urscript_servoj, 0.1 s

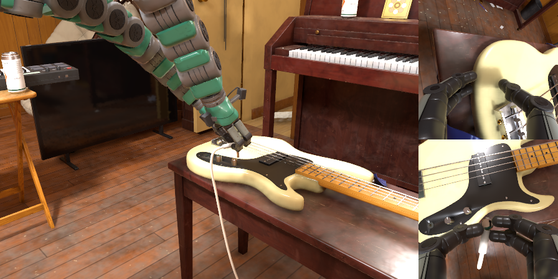R joints -7 24 -19 17 -15 6 141, 742 125 627, 45 7 -89, 17 -99 0, 8, tips 0 -15 130, 12 13 130, -12 7 130. L joints 9 35 11 6 64 17 28, 881 390 540, 59 -40 -70, -1 -87 49, 36, tips 0 24 146, 12 -25 147, -12 -32 147. Camera 308 -663 1001, 38 85 -37, 91 -42 -1
servoj([-0.1291, 0.4117, -0.3391, 0.2916, -0.2625, 0.0985, 2.4589]) # right
rq_move(239) # right
set_thumb([0.000, -0.015, 0.130]) # right
set_index([0.012, 0.013, 0.130]) # right
set_middle([-0.012, 0.007, 0.130]) # right
servoj([0.1505, 0.6028, 0.1947, 0.1033, 1.1253, 0.2983, 0.4897]) # left
rq_move(183) # left
set_thumb([0.000, 0.024, 0.146]) # left
set_index([0.012, -0.025, 0.147]) # left
set_middle([-0.012, -0.032, 0.147]) # left

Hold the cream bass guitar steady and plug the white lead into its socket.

servoj([-0.1267, 0.4312, -0.3927, 0.2532, -0.3011, 0.1453, 2.6085]) # right
rq_move(255) # right
set_thumb([0.000, -0.002, 0.122]) # right
set_index([0.012, 0.002, 0.125]) # right
set_middle([-0.012, -0.001, 0.125]) # right
servoj([0.1486, 0.6043, 0.1925, 0.1031, 1.1232, 0.2940, 0.4912]) # left
rq_move(214) # left
set_thumb([0.000, 0.017, 0.145]) # left
set_index([0.012, -0.025, 0.146]) # left
set_middle([-0.012, -0.029, 0.147]) # left
